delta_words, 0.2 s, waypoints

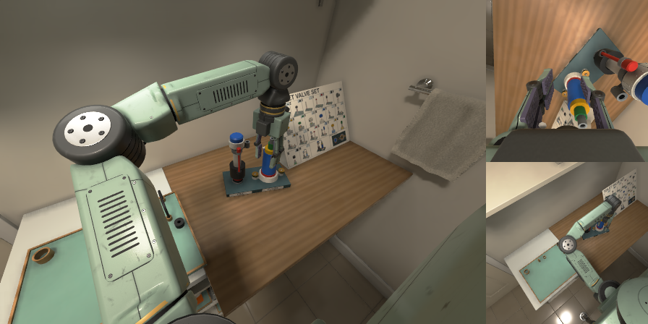R 73 356 449, -1 100 1, -78 -1 62, 47. Base. Camera 1342, 0 64 76, 100 0 0

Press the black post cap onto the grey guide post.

R left 35 down 17 near 36 cw 6 B500500500
